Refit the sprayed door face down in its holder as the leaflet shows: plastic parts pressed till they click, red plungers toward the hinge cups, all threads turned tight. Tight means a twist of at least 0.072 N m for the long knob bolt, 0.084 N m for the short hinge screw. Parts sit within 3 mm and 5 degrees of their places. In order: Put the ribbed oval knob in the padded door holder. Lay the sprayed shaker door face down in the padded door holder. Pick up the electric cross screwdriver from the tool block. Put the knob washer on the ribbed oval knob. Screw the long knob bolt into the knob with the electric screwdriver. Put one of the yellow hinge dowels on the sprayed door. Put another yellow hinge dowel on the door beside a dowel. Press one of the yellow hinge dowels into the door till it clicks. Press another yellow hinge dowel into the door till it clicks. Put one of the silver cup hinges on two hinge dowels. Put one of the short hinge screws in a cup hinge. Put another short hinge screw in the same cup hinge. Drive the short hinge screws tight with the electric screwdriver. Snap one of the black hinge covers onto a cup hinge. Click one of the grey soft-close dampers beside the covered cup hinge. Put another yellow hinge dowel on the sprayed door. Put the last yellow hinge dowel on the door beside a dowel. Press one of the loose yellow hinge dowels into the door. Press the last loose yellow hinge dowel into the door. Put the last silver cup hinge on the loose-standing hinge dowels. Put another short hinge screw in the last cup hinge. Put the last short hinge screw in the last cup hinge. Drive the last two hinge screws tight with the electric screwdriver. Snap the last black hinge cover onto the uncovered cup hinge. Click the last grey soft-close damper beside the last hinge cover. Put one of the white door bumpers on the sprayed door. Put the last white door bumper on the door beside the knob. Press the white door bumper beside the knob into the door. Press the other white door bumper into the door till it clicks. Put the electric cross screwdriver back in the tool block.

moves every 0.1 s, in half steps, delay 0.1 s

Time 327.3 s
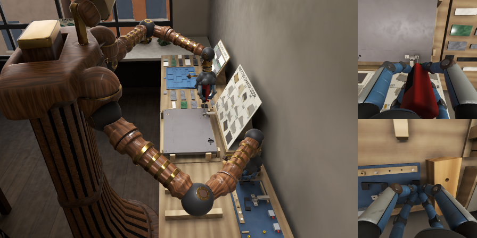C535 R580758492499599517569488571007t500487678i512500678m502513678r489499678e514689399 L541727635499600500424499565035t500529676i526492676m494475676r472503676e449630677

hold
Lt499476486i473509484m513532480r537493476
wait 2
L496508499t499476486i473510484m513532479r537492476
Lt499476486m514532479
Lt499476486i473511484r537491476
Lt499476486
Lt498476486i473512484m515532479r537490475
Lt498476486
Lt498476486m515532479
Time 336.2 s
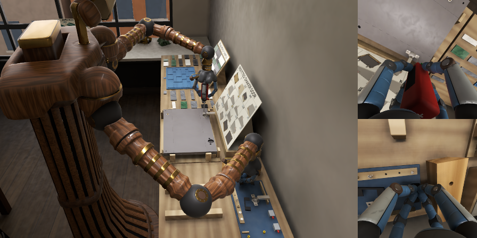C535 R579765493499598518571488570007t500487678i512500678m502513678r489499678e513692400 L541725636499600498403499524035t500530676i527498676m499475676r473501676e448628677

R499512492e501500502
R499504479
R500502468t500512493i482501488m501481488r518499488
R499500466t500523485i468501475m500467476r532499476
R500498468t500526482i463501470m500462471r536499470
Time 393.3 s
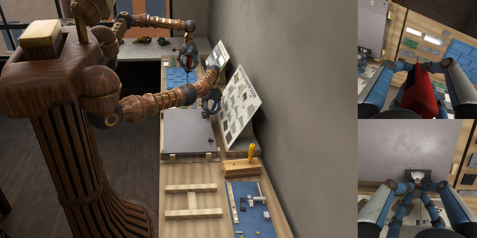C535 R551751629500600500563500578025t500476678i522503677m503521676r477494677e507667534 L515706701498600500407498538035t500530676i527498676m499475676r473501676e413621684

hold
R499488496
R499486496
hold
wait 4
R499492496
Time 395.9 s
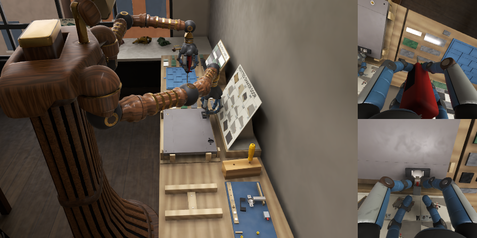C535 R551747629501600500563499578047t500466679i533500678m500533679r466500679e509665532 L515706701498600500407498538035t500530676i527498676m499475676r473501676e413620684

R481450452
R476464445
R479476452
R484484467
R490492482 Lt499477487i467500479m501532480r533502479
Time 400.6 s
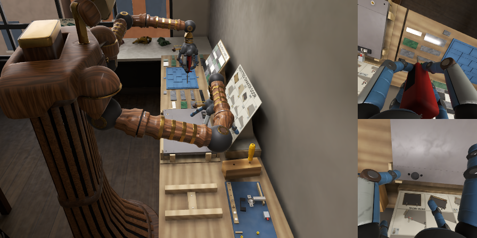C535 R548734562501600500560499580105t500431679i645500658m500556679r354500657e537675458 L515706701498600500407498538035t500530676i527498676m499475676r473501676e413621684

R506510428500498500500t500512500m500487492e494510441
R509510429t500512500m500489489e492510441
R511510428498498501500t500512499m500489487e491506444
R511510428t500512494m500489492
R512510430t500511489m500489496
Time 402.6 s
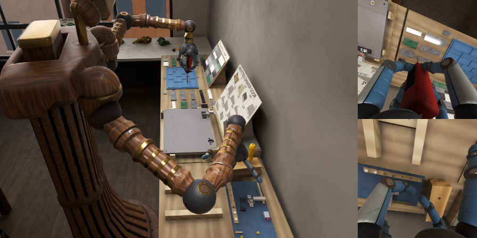C535 R562747487500600500554500584016t500482663i645500658m500518662r354500658e514680393 L515706701498600500407498538035t500530676i527498676m499475676r473501676e413621684

R518512430
R519510432e477492470
R519510432e477492472
R520510431500498500500e479494476
R523510433e479494476
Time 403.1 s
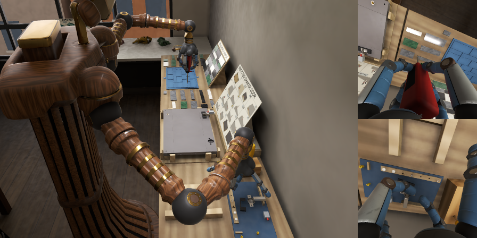C535 R567750468500600500553500585016t500482663i645500658m500518662r354500658e506679383 L515706701498600500407498538035t500530676i527498676m499475676r473501676e413621684

R523508433500498500500
R522510431
R523510433499498498500
R523510433
R521510433e489490487
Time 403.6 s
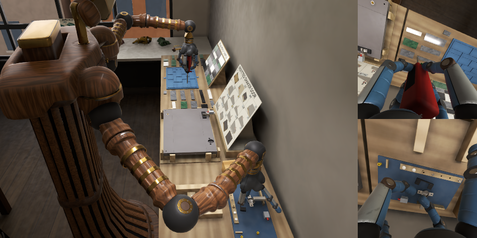C535 R574753450500600500551500586016t500482663i645500658m500518662r354500658e500678376 L515706701498600500407498538035t500530676i527498676m499475676r473501676e413621684

R523510433
R523510433500498500500
R521510433
R520510436
R518508443499498498500
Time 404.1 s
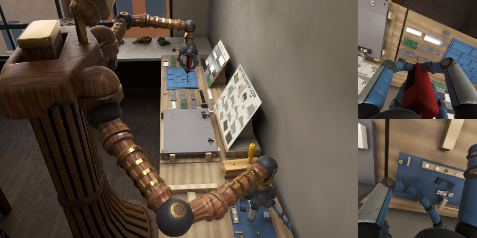C535 R581756432499600500550500587016t500482663i645500658m500518662r354500658e495677372 L515706701498600500407498538035t500530676i527498676m499475676r473501676e413621684

R514512455e501494497
R510520469
R505524483
R500522494
R497514499
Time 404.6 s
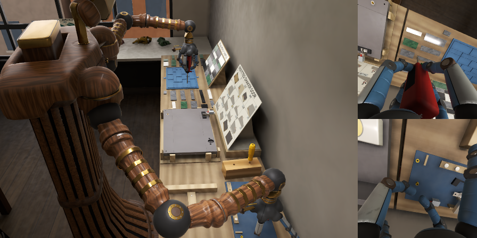C535 R585761422500600500549500587016t500482663i645500658m500518662r354500658e494677371 L515706701498600500407498538035t500530676i527498676m499475676r473501676e413621684

hold
hold
hold
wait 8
R498500501
hold
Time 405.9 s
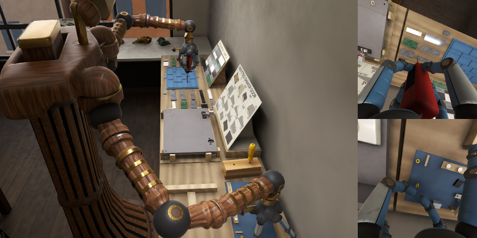C535 R585763422500600500549500587016t500482663i645500658m500518662r354500658e494678372 L515706701498600500407498538035t500530676i527498676m499475676r473501676e413621684

R497500499
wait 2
R495516498
R492532496
R492532496
R494522496
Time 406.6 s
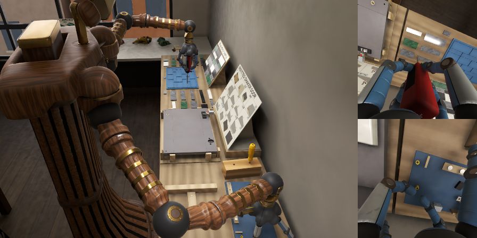C535 R584767422500600500549500587016t500482663i646500658m500518662r354500658e493681372 L515706701498600500407498538035t500530676i527498676m499475676r473501676e413621684

R497516497
R497514499
hold
R497502499
Rt500503500m500498500
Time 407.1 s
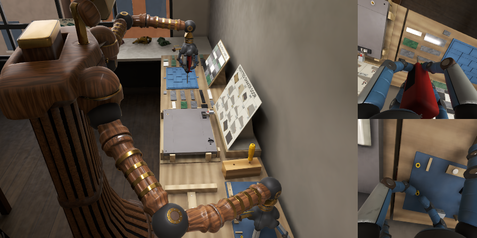C535 R583771422500600500549500587016t500482663i646500658m500518662r354500658e492683373 L515706701498600500407498538035t500530676i527498676m499475676r473501676e413621684

Rt500505500m500496500
Rt500505500m500496500
Rt500505500m500495500
Rt500505500m500495500
Rt500505500m500495500
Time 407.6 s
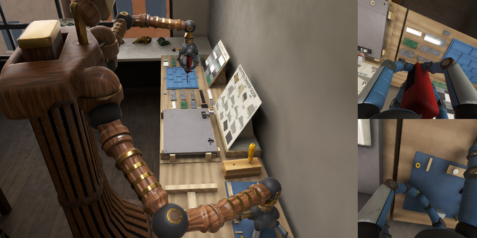C535 R583771421500600500549500587006t500488663i646500658m500514663r354500658e492683373 L515706701498600500407498538035t500530676i527498676m499475676r473501676e413621684

Rt500500499m500499500
Rt500501498i498500502m500498498r501500501
Ri496500503r502500502
R499500498t500501499r503500502
Ri497500503
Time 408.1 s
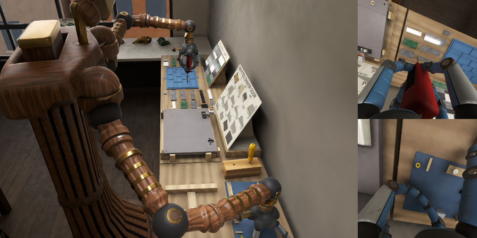C535 R583771421500600500549500587003t500490663i644500660m500512663r355500659e492683373 L515706701498600500407498538035t500530676i527498676m499475676r473501676e413621684

Ri498500502r502500501
Rr503500502
R497496499
R497482499
R497466499e509478497
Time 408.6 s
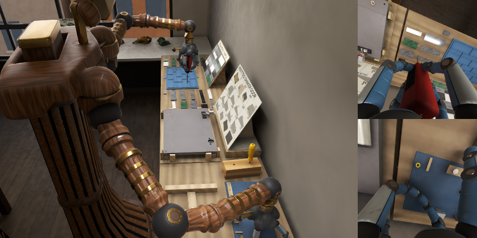C535 R583771422500600500549500587003t500489663i640500663m501512663r360500662e492683373 L515706701498600500407498538035t500530676i527498676m499475676r473501676e413621684

R498458505
R496460514500502500500
R489468534500504500500
R483476555500506500500
R480480575500510500500
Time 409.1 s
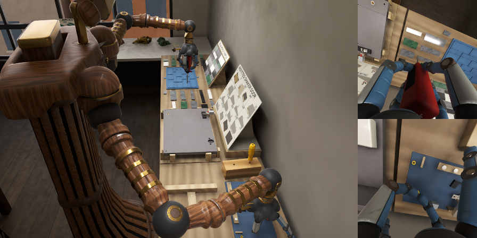C535 R582762425500600500551500586003t500489663i640500663m501512663r361500662e493679372 L515706701498600500407498538035t500530676i527498676m499475676r473501676e413621684

R476480589501512502500e533504527
R472480597501512502500e536502530
R472480595500512500500e535506532
R472482595500512500500e537510538
R472484597501512502500e541512543
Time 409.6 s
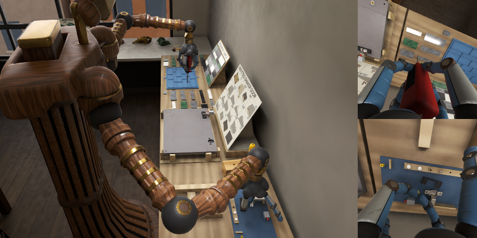C535 R576756449500600499560500580003t500489663i640500663m501512663r361500662e500680378 L515706701498600500407498538035t500530676i527498676m499475676r473501676e413621684

R471486599503512501500e540514547
R473488598502512499500e541512551
R472492597500512500500
R471496597501512502500
R471498597503512501500
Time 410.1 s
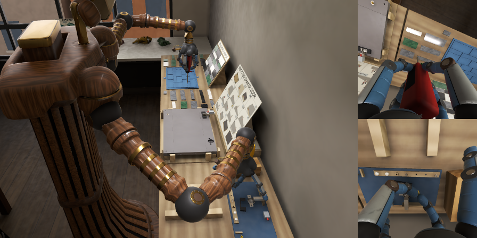C535 R569753477500600499569500572003t500489663i640500663m501512663r361500662e510683390 L515706701498600500407498538035t500530676i527498676m499475676r473501676e413621684

R472498597502512499500e538514565
R472498595500512500500e540510571
R472498597500512500500e537514574 Lt499477487r533501479
R472498597502512499500e533514577
R472496597502512499500e532510580
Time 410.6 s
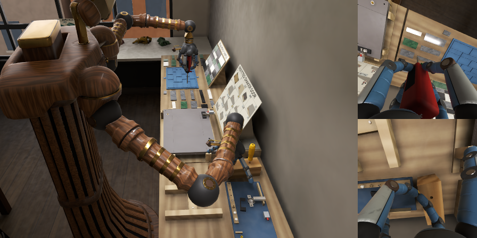C535 R561753504499600499577501563003t500489663i640500663m501512663r361500662e520688409 L515706701498600500407498538035t500530676i527498676m499475676r473501676e413621684

R471494597502512499500e531508582
R471494597502512499500e528508586
R472494597502512499500e524506587
R472492597502512499500e521504590
R471490597502512499500e517502591
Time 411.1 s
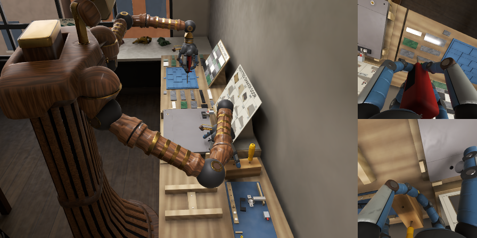C535 R554752532499600499585501553003t500489663i640500663m501512663r361500662e528690431 L515706701498600500407498538035t500530676i527498676m499475676r473501676e413621684

R471488597502512499500e515498592
R472490595502512499500e512496593
R473490592501512497500e507494593
R475496581501510497500e501496582
R480502564502508499500e498500566
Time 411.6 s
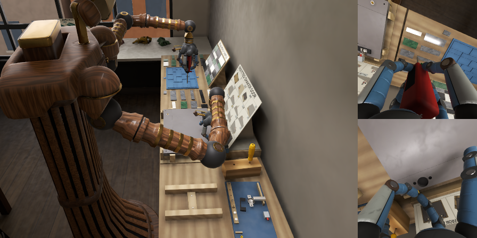C535 R547750559500600499590501543003t500489663i640500663m501512663r361500662e532689456 L515706701498600500407498538035t500530676i527498676m499475676r473501676e413621684

R487516536e494508538
R495524510e495510515
R499518496
hold
hold
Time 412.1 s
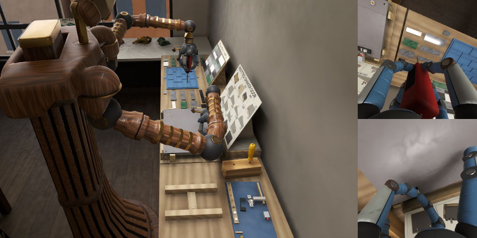C535 R544754568499600499592501539003t500489663i640500663m501512663r361500662e531690465 L515706701498600500407498538035t500530676i527498676m499475676r473501676e413621684

hold
hold
hold
hold
hold
hold
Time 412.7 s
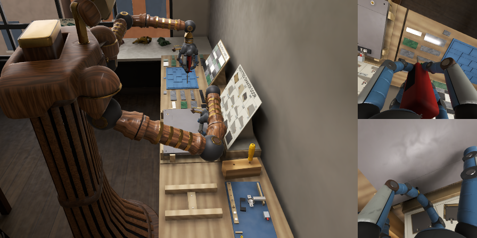C535 R544754568500600500592500540003t500489663i640500663m501512663r361500662e531690465 L515706701498600500407498538035t500530676i527498676m499475676r473501676e413621684

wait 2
R496506495
R495516493
R496516495
R497510497
R497508497
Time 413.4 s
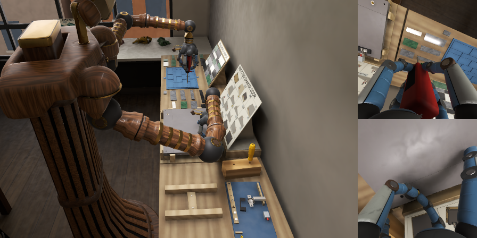C535 R544757568500600500592500540003t500489663i640500663m501512663r361500662e530692464 L515706701498600500407498538035t500530676i527498676m499475676r473501676e413621684

R497508499
R499504498
hold
hold
hold
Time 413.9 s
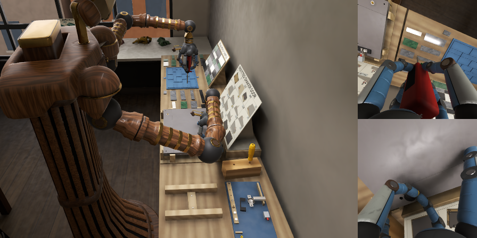C535 R544758568500600500592500540003t500489663i640500663m501512663r361500662e530693464 L515706701498600500407498538035t500530676i527498676m499475676r473501676e413621684

hold
Rm499499499
Rt500501500m500499500
Rt500499500m500501500
Rt500498500m500502500
Rt500497500m500503500
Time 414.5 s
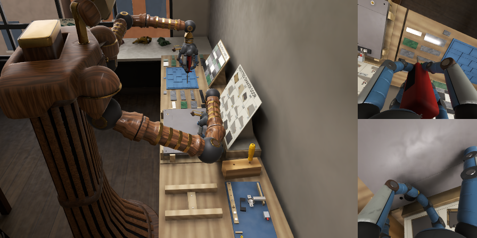C535 R544758568500600500592500540003t500489663i640500663m501512663r361500662e530693464 L515706701498600500407498538035t500530676i527498676m499475676r473501676e413621684

Rt500495500i502500498m500504500r497500498
Ri504500496r496500497
Ri505500496r495500497
Ri504500497r497500497
Ri502500498r498500498
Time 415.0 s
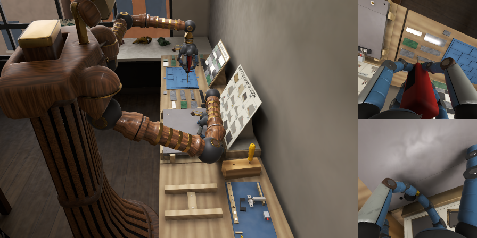C535 R544758568500600500592500540013t500484663i645500659m501516663r356500659e530693464 L515706701498600500407498538035t500530676i527498676m499475676r473501676e413621684

R497486497r498500499
R497466497i501500499
R500454483t500498500i505500496m499502500
R506456456500494500500i505500496e511480466
R508472427500488500500i502500498e509486440
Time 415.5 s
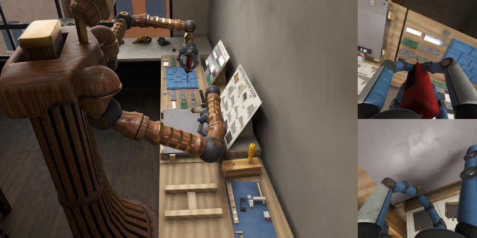C535 R544751566500600500592500540015t500483663i645500658m500517663r354500657e531691463 L515706701498600500407498538035t500530676i527498676m499475676r473501676e413621684

R513490404500486500500e499498420
R514502395501484502500i501500499e490506412
R514506394499484503500e486504412
R512508396498484501500e485500414
R512508396498484501500e481498416
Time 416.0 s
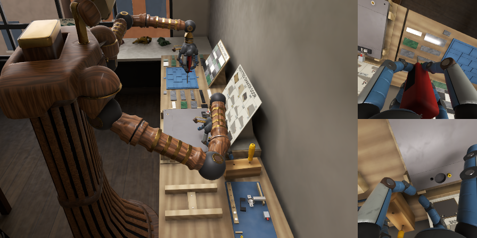C535 R548750540500600501585500553017t500482663i645500659m500518663r354500658e530690439 L515706701498600500407498538035t500530676i527498676m499475676r473501676e413621684

R514506395498484501500e477498417
R514504395498484501500e475494416
R514506394498484501500e472492419
R514506394498484501500e468490420
R514506395499486503500e465488423
